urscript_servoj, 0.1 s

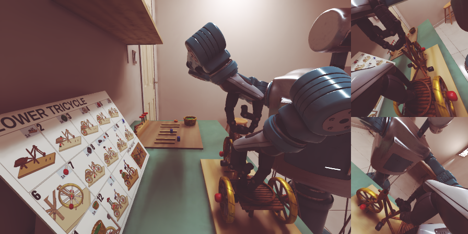R joints 134 31 -105 75 149 -95 -88, 516 -145 987, 0 0 -100, -67 74 0, 14, tips 15 27 125, 15 68 125, 6 44 65. L joints 110 -6 -80 40 117 -79 -62, 591 -93 891, 0 -1 -100, 29 96 -1, 0, tips 15 -39 124, 16 -57 125, 6 -44 74. Torso joints 137. Base. Camera 923 10 1121, -69 -67 -25, -69 72 -1
servoj([2.3307, 0.5496, -1.8324, 1.3019, 2.5941, -1.6542, -1.5300]) # right
rq_move(217) # right
set_thumb([0.015, 0.027, 0.125]) # right
set_index([0.015, 0.068, 0.125]) # right
set_middle([0.006, 0.044, 0.065]) # right
servoj([1.9131, -0.0994, -1.3960, 0.7031, 2.0355, -1.3849, -1.0793]) # left
rq_move(255) # left
set_thumb([0.015, -0.039, 0.124]) # left
set_index([0.016, -0.057, 0.125]) # left
set_middle([0.006, -0.044, 0.074]) # left
set_torso([0.137])
set_base([0.000, 0.000, 0.0000])

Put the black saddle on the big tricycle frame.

servoj([2.3278, 0.5431, -1.8318, 1.2887, 2.5941, -1.6595, -1.5337]) # right
rq_move(254) # right
set_thumb([0.016, 0.033, 0.123]) # right
set_index([0.016, 0.063, 0.124]) # right
set_middle([0.006, 0.045, 0.064]) # right
servoj([1.8900, -0.1050, -1.4068, 0.6909, 2.0250, -1.3771, -1.0977]) # left
rq_move(233) # left
set_thumb([0.013, -0.030, 0.126]) # left
set_index([0.015, -0.063, 0.127]) # left
set_torso([0.136])
set_base([0.000, 0.000, -0.0001])
